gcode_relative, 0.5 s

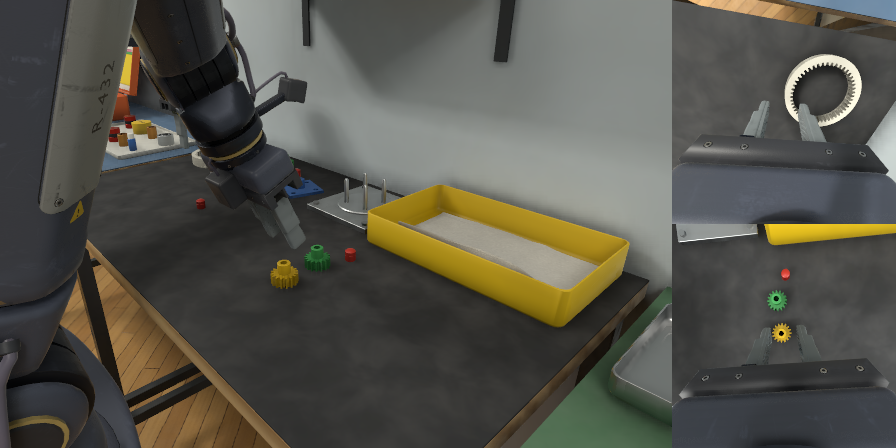R 389 -94 896, 42 -2 -91, -5 -100 0, 34. L 568 427 881, 1 -1 -100, 100 0 1, 40. Base. Camera 60 -515 1144, 64 65 -41, 71 -71 -1

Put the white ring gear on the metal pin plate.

T1 G91 G1 X-1.5 Y3.3 Z-13.0 A-0.2 B-0.3 C1.1 S34.2
T2 G91 G1 X2.0 Y6.4 Z-18.7 A0.0 B0.4 C0.0 S39.6
